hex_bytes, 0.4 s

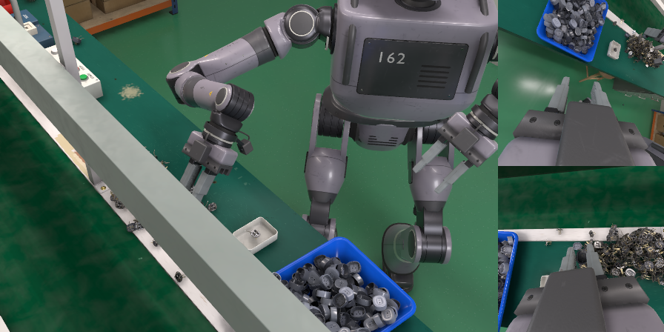R -117 866 838, -44 75 -49, -75 -1 66, 23. L 342 780 807, -59 78 -21, -66 -32 68, 44. Camera 979, 0 68 73, 100 0 0

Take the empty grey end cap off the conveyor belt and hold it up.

6FF3D76558B5799746CDE83A77790F719A9C97787E
